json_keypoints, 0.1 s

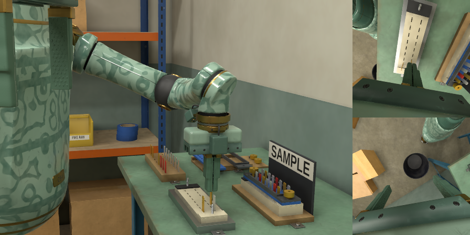R 341 -482 337, 0 0 -100, 0 100 0, 110. L 476 20 75, -1 0 -100, 92 39 -1, 0. Base. Camera 528 -878 384, -14 97 -18, 99 14 1
{"right": {"points": [340.8, -482.5, 456.8, 340.7, -547.5, 336.8, 340.7, -417.5, 336.8]}, "left": {"points": [477.1, 20.0, 194.6, 485.5, 24.4, 74.5, 466.7, 16.3, 74.6]}, "base": [0.0, 0.0, 0.000]}

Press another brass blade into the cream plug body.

{"right": {"points": [340.7, -482.3, 456.9, 340.7, -547.3, 336.9, 340.7, -417.3, 336.9]}, "left": {"points": [477.0, 21.2, 192.9, 485.7, 25.0, 72.9, 467.4, 17.1, 73.0]}}
